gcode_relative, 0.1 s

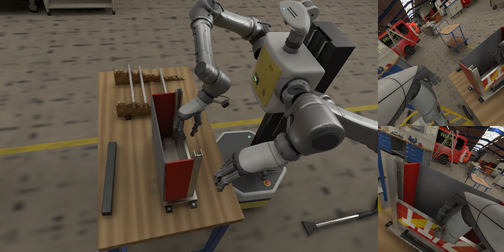R 532 284 217, 1 26 -97, 99 15 5, 19, tips 16 33 134, 25 68 135, 6 67 135, -12 66 132. L 454 580 403, 0 0 -100, -100 0 0, 104, tips 9 10 133, 25 -112 135, 6 -113 135, -11 -113 131. Base. Camera 690 868 970, -17 -63 -76, -98 16 9

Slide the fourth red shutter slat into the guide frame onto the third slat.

T1 G91 G1 X-17.1 Y-15.5 Z3.8 A0.1 B0.6 C-0.4 S29.9
T1 M100 (ring) 0.0 1.0 0.5
